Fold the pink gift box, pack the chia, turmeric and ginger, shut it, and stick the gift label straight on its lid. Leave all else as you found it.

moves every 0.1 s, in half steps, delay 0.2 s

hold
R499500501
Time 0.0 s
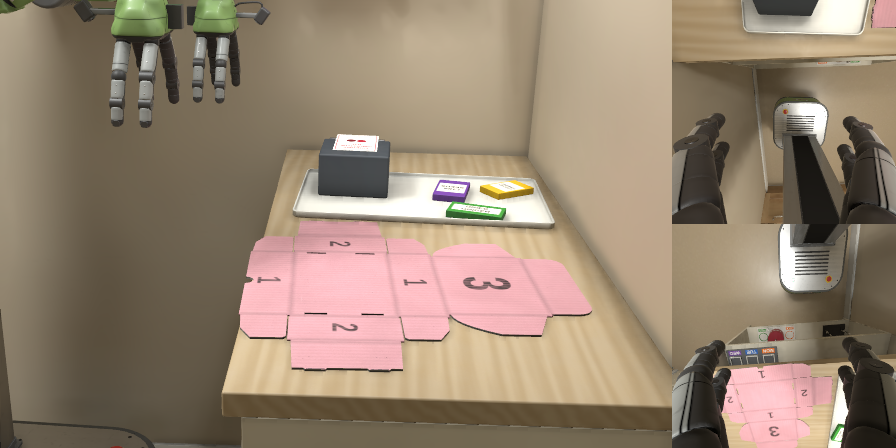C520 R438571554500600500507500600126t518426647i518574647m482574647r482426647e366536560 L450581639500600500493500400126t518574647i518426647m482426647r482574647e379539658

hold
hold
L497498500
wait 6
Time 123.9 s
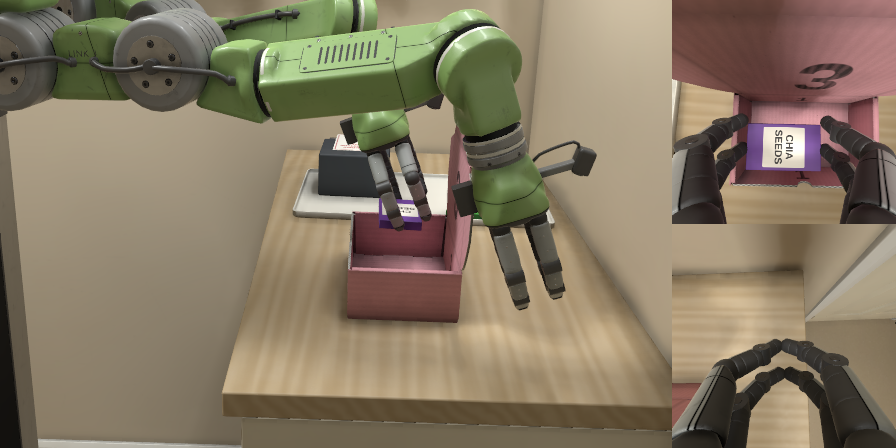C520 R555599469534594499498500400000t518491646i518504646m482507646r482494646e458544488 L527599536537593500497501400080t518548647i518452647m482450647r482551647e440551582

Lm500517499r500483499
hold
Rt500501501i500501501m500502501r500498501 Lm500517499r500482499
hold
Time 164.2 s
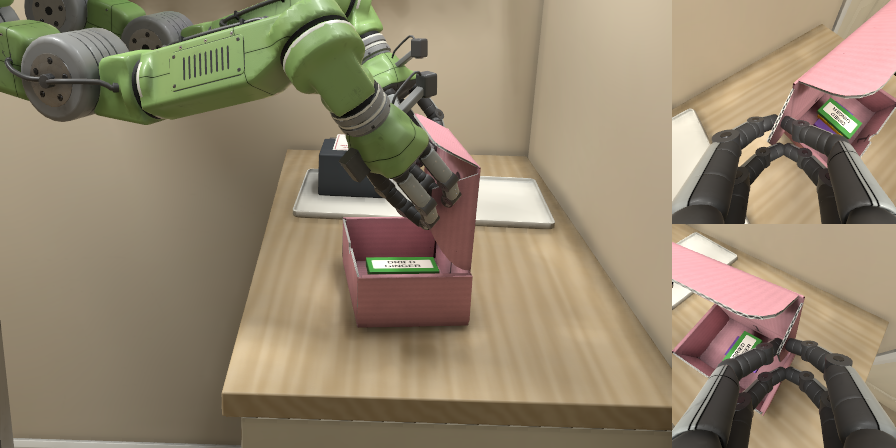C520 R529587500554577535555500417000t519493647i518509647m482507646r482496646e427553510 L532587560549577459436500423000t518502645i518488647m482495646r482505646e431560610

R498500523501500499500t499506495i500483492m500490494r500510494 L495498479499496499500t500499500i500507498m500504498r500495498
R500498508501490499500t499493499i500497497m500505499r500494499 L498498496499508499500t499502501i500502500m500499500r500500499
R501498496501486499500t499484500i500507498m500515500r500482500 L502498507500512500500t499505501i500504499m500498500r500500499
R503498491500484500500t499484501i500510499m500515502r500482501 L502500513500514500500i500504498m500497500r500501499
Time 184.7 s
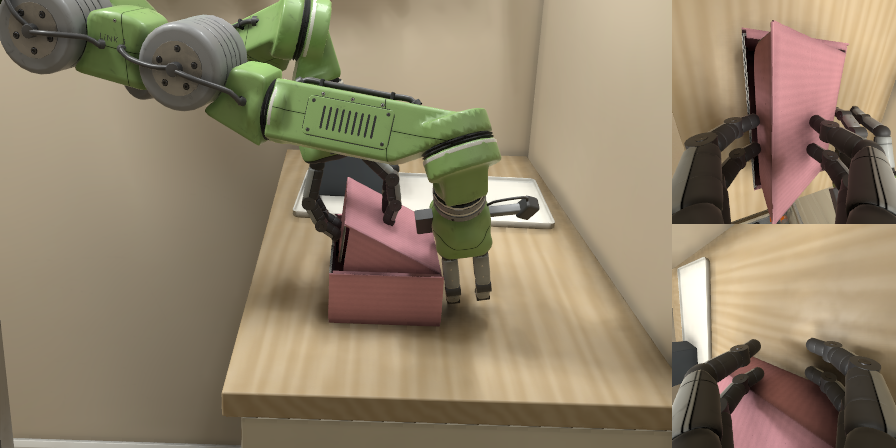C520 R543615522515580559509558419050t518467647i518533646m482533646r482468646e461548506 L510601528530595499595470498055t519536647i518465646m482465646r482536647e437561581

L493514502500500541500t500496500m500503501r500494500
L500524503502500542500m500502500
L503528503500500541500t501497499i500502500r500494500
L502524504500500533500r500494500
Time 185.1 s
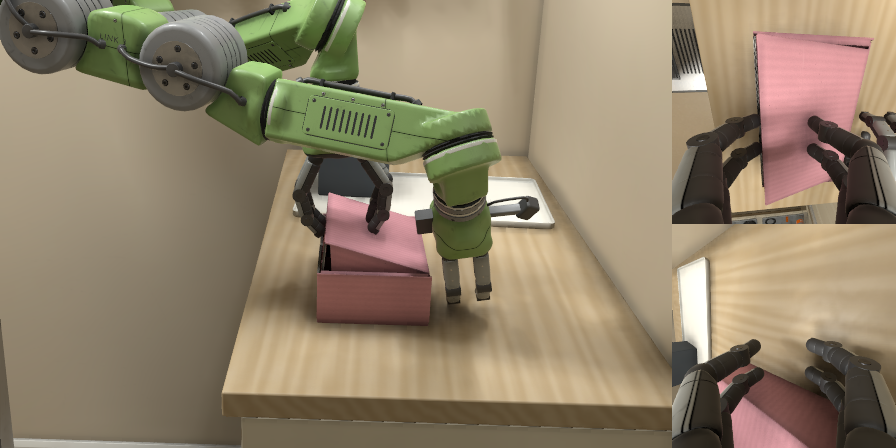C520 R544615522515580559509558419050t518467647i518533646m482533646r482468646e461548506 L505602528506600500600494498051t518533647i518466647m482466647r482536646e444553578

L497512503t500499500i500500501m500499500
Lt500502501i500499500m500499500
Lt500503501r500499501
L490512505t500504501r500500501
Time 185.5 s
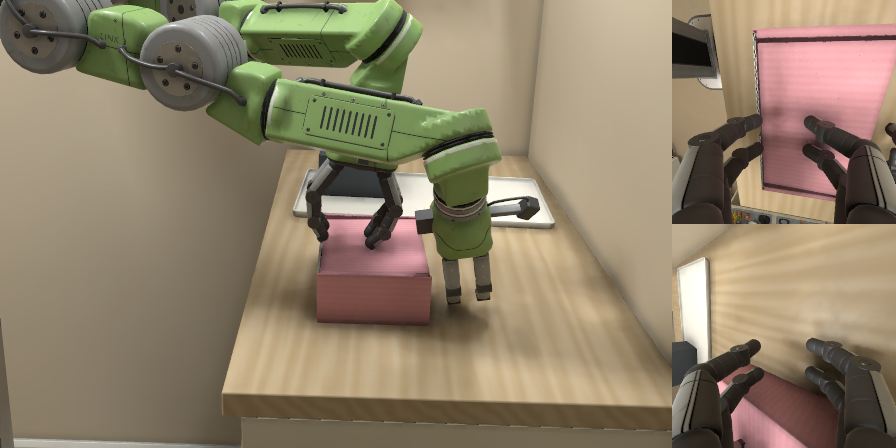C520 R544615522515580558509558419050t518467647i518533646m482533646r482468646e461548506 L507605528486599500599514498045t519529646i518468647m482468646r482530646e454540576

hold
Lt500504501r500501501
R501500501
R503500500 Lt500505501r500502501
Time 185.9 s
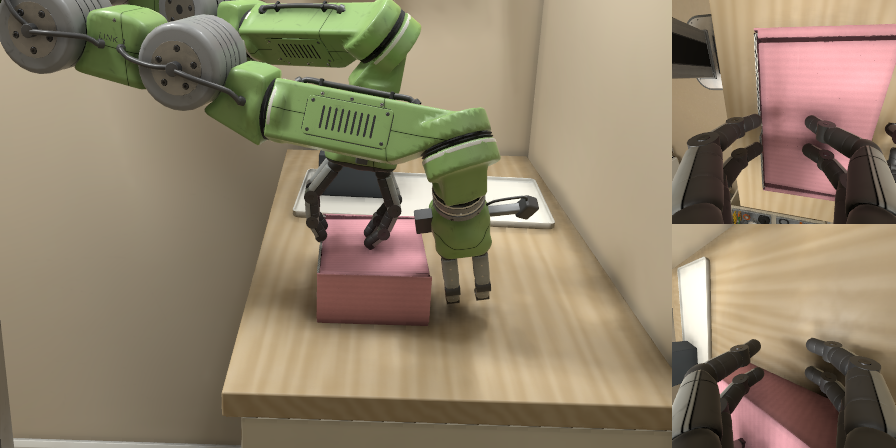C520 R543615522515580559509558419050t518467647i518533646m482533646r482468646e461548506 L506605528486599500599514498047t519530646i518467647m482467647r482530646e454541576

R500498500 Lt500506502
Lr500503501
Lt500507502
R500496500t500502500i500499500m500499500r500501500 L492512506t500502501i500502500m500502500r500500501
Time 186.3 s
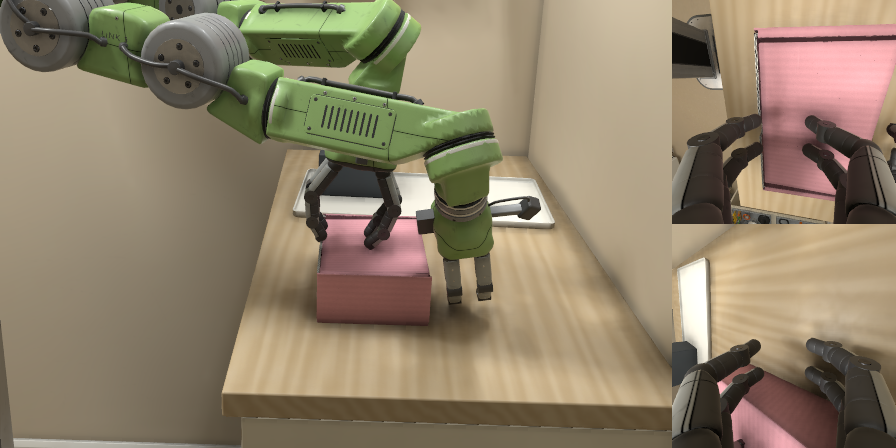C520 R544615522515580559509558419050t518467647i518533646m482533646r482468646e462547505 L506605528486599500599514499048t519530646i518467647m482467647r482530646e454541576

R501482501t500507500i500493500m500493500r500507500 L493492510t500499500i500503500m500503500r500497500
R504462501t500512500i500488500m500488500r500512500 L494468516500498506500t500490498i500515497m500515497r500485497
R503448503t500512500i500488500m500488500r500512500 L499458543499490504500t500481494i500526492m500526492r500474491
R502444504t500512500i500488500m500488500r500512500 L499468578497484503500t500501501i500499501m500499501r500502501
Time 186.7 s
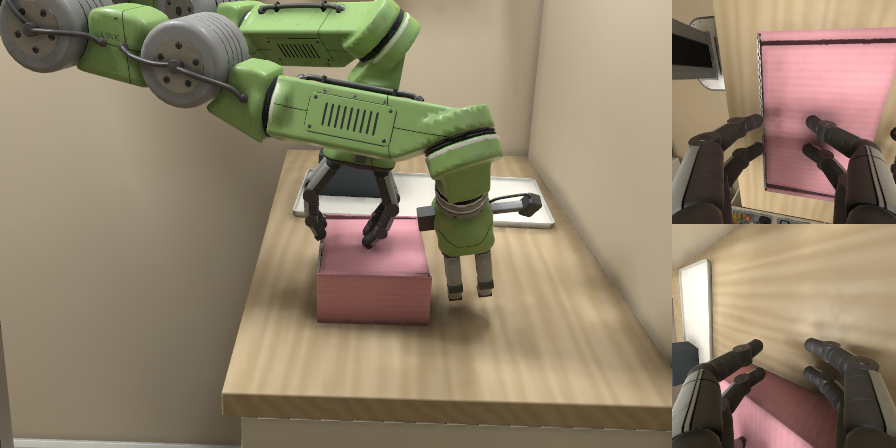C520 R544613521515580559509558419041t518471647i518529646m482529646r482471646e462547505 L506604528485599501599515498046t519531646i518469646m482470646r482529647e454541576

R500446506t500511500i500488500m500488500r500511500 L497486606496480504500i500490503e488546568
R502460504t500507498i500490497m500489497r500511497e508484497 L499494581497484503500t500510503m500486504r500515504
Rt500501500i500499500m500499500r500501500e508494497 L499498537
Rt500502500i500498500m500498500r500502500 L499500507
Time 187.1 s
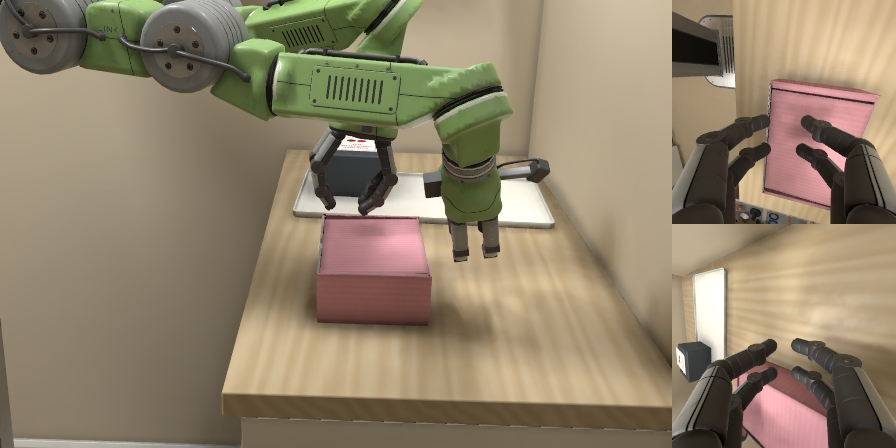C520 R546602522516580558509558419011t518487647i518514647m482514647r482486647e461543506 L506599544483599496598517509037t519528647i518474646m482475646r482525646e452547585

Rt500512496i500484494m500484494r500515494
Rt500501501i500500501m500499501r500500501
Rt500503499i500496499m500496499r500504499
Rt500496501i500505502m500505502r500496502 L496498504
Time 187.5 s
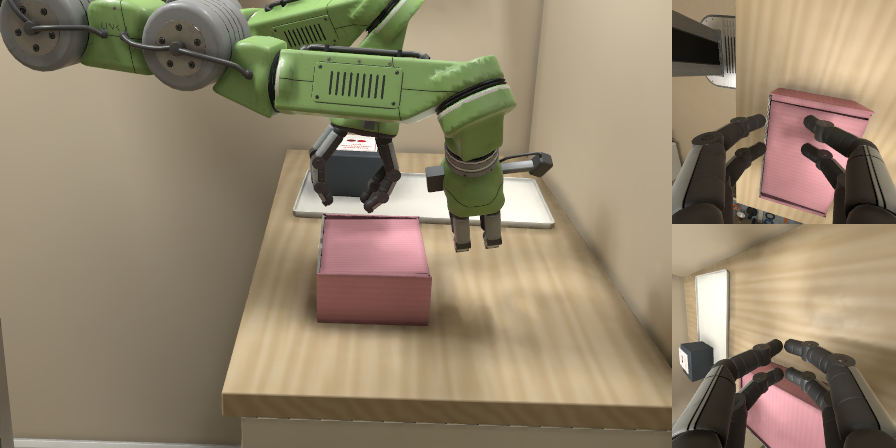C520 R546602521515580559509558419000t518493645i518506644m482506644r482494644e462542506 L506599545483598496598517511042t519529647i518472647m482471647r482529646e451548588

R496494504 L497498509
R497486503t500497501 L500496524499496501500
R497480503 L502496548499490501500
R496484504 L502498578499484501500
